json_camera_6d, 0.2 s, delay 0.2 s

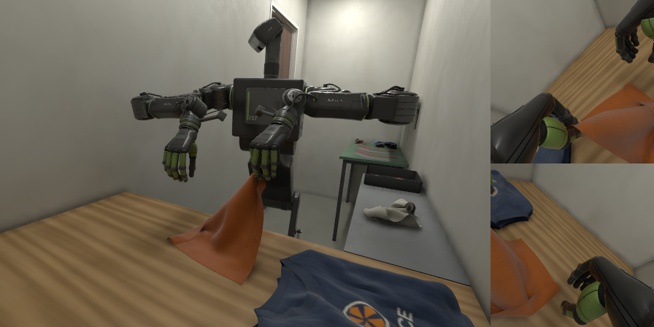R -172 35 760, 4 98 22, -29 22 -93, 30, tips 15 24 124, 21 69 125, 4 70 125, -13 70 121, -28 72 109. L 39 30 676, -8 98 17, 64 -8 76, 0, tips 15 -40 125, 22 -49 125, 8 -48 126, -12 -47 121, -28 -49 110. Base. Camera 405, 4 -97 -23
{"right": {"position": [-0.172, 0.035, 0.760], "rotation": [0.955, 0.030, -0.295, -0.294, 0.218, -0.930], "gripper": 0.030, "thumb": [0.015, 0.024, 0.124], "index": [0.021, 0.069, 0.125], "middle": [0.004, 0.070, 0.125], "ring": [-0.013, 0.070, 0.121], "little": [-0.028, 0.072, 0.109]}, "left": {"position": [0.039, 0.030, 0.676], "rotation": [-0.762, -0.176, 0.623, 0.642, -0.081, 0.762], "gripper": 0.000, "thumb": [0.015, -0.040, 0.125], "index": [0.022, -0.049, 0.125], "middle": [0.008, -0.048, 0.126], "ring": [-0.012, -0.047, 0.121], "little": [-0.028, -0.049, 0.110]}, "base": [0.000, 0.000, 0.000]}

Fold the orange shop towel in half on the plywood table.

{"right": {"position": [-0.173, 0.029, 0.734], "rotation": [0.961, -0.034, -0.276, -0.262, 0.221, -0.939], "gripper": 0.031, "thumb": [0.015, 0.024, 0.124], "index": [0.021, 0.070, 0.125], "middle": [0.004, 0.070, 0.125], "ring": [-0.013, 0.069, 0.121], "little": [-0.027, 0.072, 0.109]}, "left": {"position": [0.040, -0.005, 0.656], "rotation": [-0.761, -0.181, 0.623, 0.636, -0.025, 0.771], "gripper": 0.000, "thumb": [0.020, -0.077, 0.105], "index": [0.018, -0.029, 0.115], "middle": [0.005, -0.037, 0.120], "ring": [-0.012, -0.047, 0.121], "little": [-0.028, -0.049, 0.110]}, "base": [0.000, 0.000, 0.000]}
